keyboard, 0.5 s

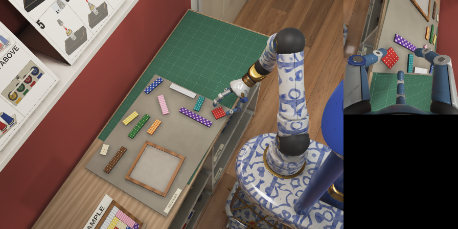R 88 1374 824, -70 64 -31, -65 -38 66, 69, tips 0 -43 147, 37 21 147, -37 21 147. Base. Camera 1447, -8 86 50, 100 9 0

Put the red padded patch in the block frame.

> f5
